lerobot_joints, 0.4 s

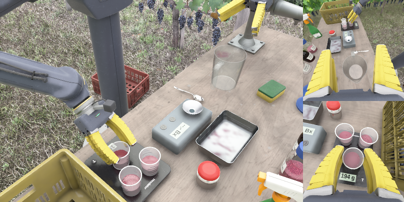R joints 92 79 -118 118 -160 43 56, 579 -470 960, 72 6 -69, 8 -100 0, 55. L joints 83 43 -83 92 157 -64 132, 608 72 1140, -11 -89 -45, -99 11 2, 110. Camera 946 -769 1595, -47 55 -69, 77 64 -1
{"right_j1.pos": 92.3, "right_j2.pos": 79.3, "right_j3.pos": -118.0, "right_j4.pos": 118.2, "right_j5.pos": -159.7, "right_j6.pos": 42.5, "right_j7.pos": 56.0, "right_grip.pos": 50, "left_j1.pos": 83.0, "left_j2.pos": 43.4, "left_j3.pos": -83.1, "left_j4.pos": 92.5, "left_j5.pos": 157.4, "left_j6.pos": -64.2, "left_j7.pos": 132.4, "left_grip.pos": 100}

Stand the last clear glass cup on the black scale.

{"right_j1.pos": 91.5, "right_j2.pos": 79.3, "right_j3.pos": -117.5, "right_j4.pos": 118.1, "right_j5.pos": -160.2, "right_j6.pos": 42.3, "right_j7.pos": 56.3, "right_grip.pos": 62, "left_j1.pos": 83.0, "left_j2.pos": 43.4, "left_j3.pos": -83.1, "left_j4.pos": 92.5, "left_j5.pos": 157.4, "left_j6.pos": -64.2, "left_j7.pos": 132.4, "left_grip.pos": 100}
